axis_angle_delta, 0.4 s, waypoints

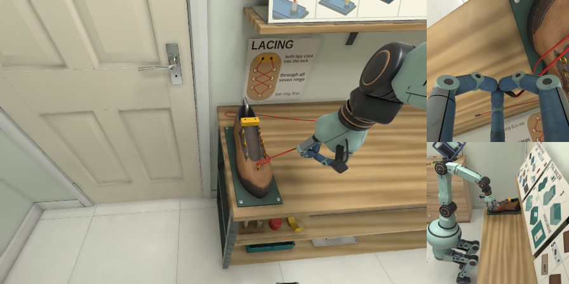R 382 -75 935, 23 4 -97, 82 54 21, 4, tips 0 -10 132, 9 5 132, -9 5 132. Base. Head -5 46. Camera 91 204 1305, 70 -6 -72, -8 -100 0

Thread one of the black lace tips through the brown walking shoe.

position: 1.2 -10.1 -3.0; rotation: -0.09 0.11 0.99 19.4; gripper: 0.1; thumb: 0.0 0.2 -0.1; index: -0.5 -0.1 -0.3; middle: 0.4 -0.1 -0.2
base: 0.0 0.0 0.0
head: -0.1 0.0
